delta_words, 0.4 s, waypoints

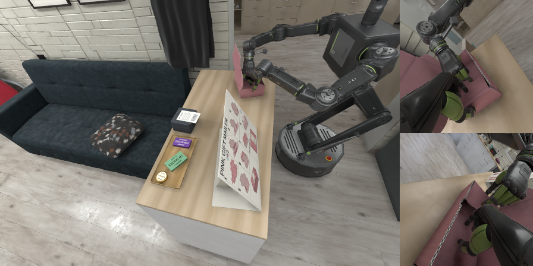R 225 743 1041, -15 99 -1, 5 0 -100, 22, tips 15 21 124, 15 72 125, 6 43 74, -10 40 66, -21 39 59. L 226 695 928, -15 99 6, 4 6 -100, 23, tips 15 -20 124, 15 -73 126, 6 -44 75, -10 -40 67, -21 -39 59. Base. Camera 761, -10 75 65, 99 13 0

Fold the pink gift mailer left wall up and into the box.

R down 13 away 4 tipright 1 open 7t501493502i499500501m500500500r500500500l500500500 L left 1 down 11 away 1 tipnear 15 ccw 2 tipright 1 close 23t501487497i501513497m500500497r500500497l500500497 B500500500
